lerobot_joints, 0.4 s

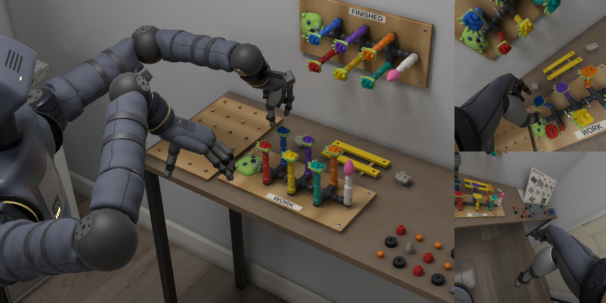R joints 124 36 -81 117 92 -97 81, 433 -88 324, 0 0 -100, 100 0 0, 96, tips 15 -12 123, 21 106 124, 4 106 125, -13 107 122, -28 104 102. L joints 101 42 -90 87 63 -98 89, 630 292 182, -2 -4 -100, -65 -75 4, 28, tips 15 -17 124, 15 -76 125, 6 -44 73, -10 -40 63, -22 -40 56. Torso joints 585. Base. Camera 485 -1261 1205, 1 81 -58, 100 -5 -7
{"right_j1.pos": 124.5, "right_j2.pos": 36.1, "right_j3.pos": -81.3, "right_j4.pos": 117.0, "right_j5.pos": 91.5, "right_j6.pos": -97.4, "right_j7.pos": 80.9, "right_grip.pos": 100, "right_thumb_x.pos": 14.9, "right_thumb_y.pos": -12.0, "right_thumb_z.pos": 123.1, "right_index_x.pos": 21.1, "right_index_y.pos": 105.6, "right_index_z.pos": 124.2, "right_middle_x.pos": 3.9, "right_middle_y.pos": 106.3, "right_middle_z.pos": 125.3, "right_ring_x.pos": -12.6, "right_ring_y.pos": 106.7, "right_ring_z.pos": 121.6, "right_little_x.pos": -28.2, "right_little_y.pos": 104.4, "right_little_z.pos": 102.2, "left_j1.pos": 101.2, "left_j2.pos": 42.4, "left_j3.pos": -90.0, "left_j4.pos": 86.6, "left_j5.pos": 63.0, "left_j6.pos": -98.3, "left_j7.pos": 89.0, "left_grip.pos": 29, "left_thumb_x.pos": 15.3, "left_thumb_y.pos": -17.2, "left_thumb_z.pos": 124.2, "left_index_x.pos": 15.3, "left_index_y.pos": -75.8, "left_index_z.pos": 125.1, "left_middle_x.pos": 6.5, "left_middle_y.pos": -43.8, "left_middle_z.pos": 73.1, "left_ring_x.pos": -10.1, "left_ring_y.pos": -40.5, "left_ring_z.pos": 63.2, "left_little_x.pos": -21.9, "left_little_y.pos": -39.6, "left_little_z.pos": 56.1, "t1.pos": 585.4, "forward.pos": 0.0, "left.pos": 0.0, "turn_left.pos": 0.0}

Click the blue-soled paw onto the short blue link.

{"right_j1.pos": 124.6, "right_j2.pos": 36.1, "right_j3.pos": -81.2, "right_j4.pos": 116.9, "right_j5.pos": 91.6, "right_j6.pos": -97.5, "right_j7.pos": 80.8, "right_grip.pos": 100, "right_thumb_x.pos": 14.9, "right_thumb_y.pos": -12.0, "right_thumb_z.pos": 123.1, "right_index_x.pos": 21.1, "right_index_y.pos": 105.6, "right_index_z.pos": 124.3, "right_middle_x.pos": 3.9, "right_middle_y.pos": 106.3, "right_middle_z.pos": 125.3, "right_ring_x.pos": -12.6, "right_ring_y.pos": 106.7, "right_ring_z.pos": 121.6, "right_little_x.pos": -28.2, "right_little_y.pos": 104.3, "right_little_z.pos": 102.2, "left_j1.pos": 108.6, "left_j2.pos": 41.2, "left_j3.pos": -92.6, "left_j4.pos": 98.3, "left_j5.pos": 70.0, "left_j6.pos": -105.8, "left_j7.pos": 99.7, "left_grip.pos": 29, "left_thumb_x.pos": 15.4, "left_thumb_y.pos": -17.1, "left_thumb_z.pos": 124.2, "left_index_x.pos": 15.3, "left_index_y.pos": -75.6, "left_index_z.pos": 125.0, "left_middle_x.pos": 6.7, "left_middle_y.pos": -43.8, "left_middle_z.pos": 73.5, "left_ring_x.pos": -10.0, "left_ring_y.pos": -40.4, "left_ring_z.pos": 65.9, "left_little_x.pos": -21.7, "left_little_y.pos": -39.6, "left_little_z.pos": 58.5, "t1.pos": 584.3, "forward.pos": 0.0, "left.pos": 0.0, "turn_left.pos": 0.0}
